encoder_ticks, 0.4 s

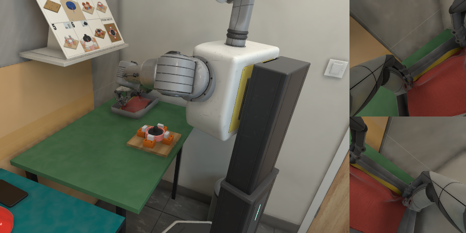R joints 51 30 -35 54 51 -52 -2, 837 -285 51, 0 0 -100, 93 37 0, 0, tips 17 44 134, 26 60 136, 7 60 135, -11 47 60. L joints 78 -1 -98 45 52 -65 103, 766 -104 49, 0 0 -100, -93 -37 0, 0, tips 18 -44 133, 25 -59 135, 7 -57 134, -11 -47 61. Torso joints 758. Base. Camera -330 735 696, 56 -69 -46, -74 -67 10
2625,2388,1650,2665,2631,1455,2021,0,17,44,134,26,60,136,7,60,135,-11,47,60,2937,2036,928,2565,2637,1303,3217,0,18,-44,133,25,-59,135,7,-57,134,-11,-47,61,758,0,0,2048

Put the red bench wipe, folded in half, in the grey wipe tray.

2625,2388,1650,2665,2631,1455,2021,0,20,61,127,24,50,131,7,52,130,-11,47,60,2937,2042,929,2576,2635,1299,3221,0,19,-61,126,23,-50,131,6,-49,130,-11,-47,61,758,0,0,2048
